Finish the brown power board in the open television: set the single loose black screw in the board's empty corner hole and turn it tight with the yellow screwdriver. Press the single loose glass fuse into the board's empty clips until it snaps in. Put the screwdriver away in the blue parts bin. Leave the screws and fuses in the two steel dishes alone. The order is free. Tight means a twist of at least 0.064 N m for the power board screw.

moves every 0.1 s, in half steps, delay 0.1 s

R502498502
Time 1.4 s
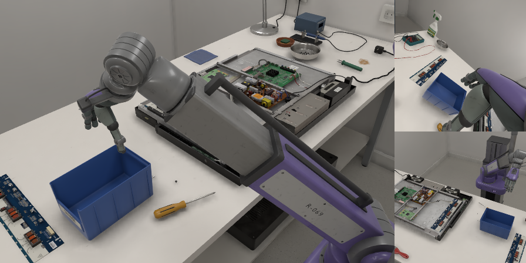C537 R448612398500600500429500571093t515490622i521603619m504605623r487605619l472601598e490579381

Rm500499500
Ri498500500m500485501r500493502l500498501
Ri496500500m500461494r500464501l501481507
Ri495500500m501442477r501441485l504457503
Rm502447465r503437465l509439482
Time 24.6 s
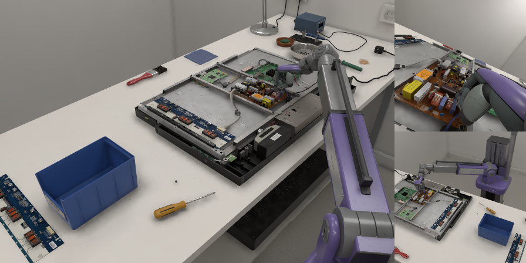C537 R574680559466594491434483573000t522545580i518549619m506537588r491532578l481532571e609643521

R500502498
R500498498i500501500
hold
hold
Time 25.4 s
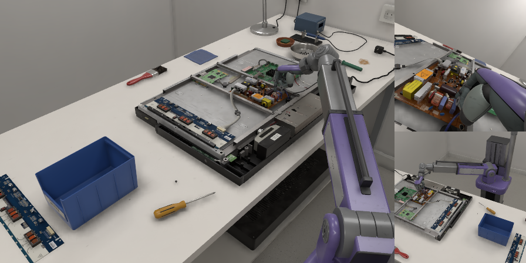C537 R574680559466594491434483573000t522545580i517552620m506537588r491532578l481532571e609643521

Ri500497499
hold
hold
Ri500498499
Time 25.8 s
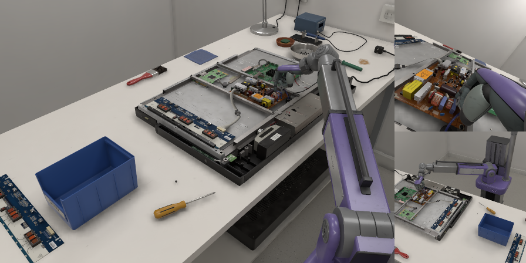C537 R574680559466594491434483573000t522545580i518549619m506537588r491532578l481532571e609643521

Ri499503501
Ri499503501
Ri500500501
R500500500i499503501
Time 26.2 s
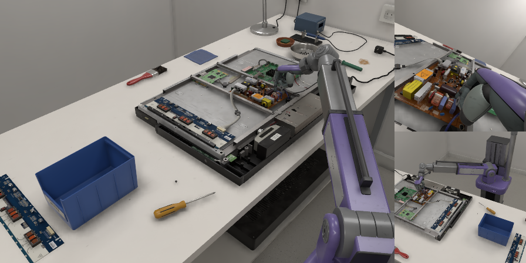C537 R574680559466594491434483573000t522545580i518550619m506537588r491532578l481532571e609643521

Ri500502501
R500500498500500502500i500498499
R500500498
hold
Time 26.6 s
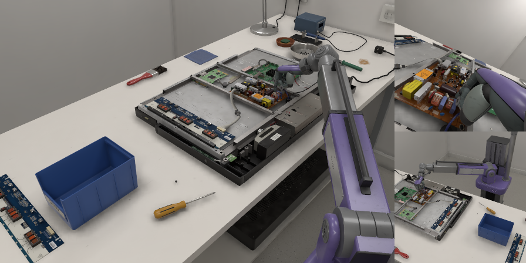C537 R574681559466593491434483573000t522545580i518548619m506537588r491532578l481532571e609644521

Ri500498499
Ri500499500
hold
hold
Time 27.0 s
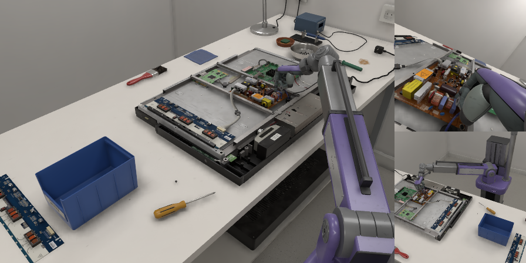C537 R574681559466593491434483573000t522545580i518548619m506537588r491532578l481532571e609644521

Ri500502501
hold
hold
hold
R500500498500500498500i499501500
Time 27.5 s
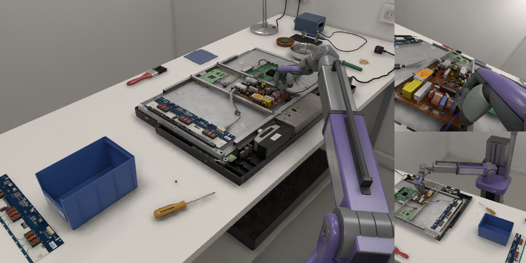C537 R574681559466593491434483573000t522545580i518549619m506537588r491532578l481532571e609644521

hold
Ri499501500
R500500500
hold
